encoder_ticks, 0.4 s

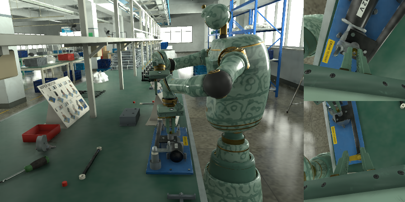R joints 83 22 -73 111 109 -87 20, 408 57 227, -1 54 -84, 100 1 0, 28. L joints 78 71 -87 132 105 -99 -165, 352 290 101, 0 0 -100, 98 22 0, 12. Torso joints 318. Base. Camera 332 1311 500, 9 -96 -25, -100 -9 -4
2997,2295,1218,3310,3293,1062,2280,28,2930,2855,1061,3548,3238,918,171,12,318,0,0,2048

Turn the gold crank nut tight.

2996,2296,1218,3310,3293,1063,2280,28,2930,2852,1062,3546,3241,916,160,22,318,0,0,2048
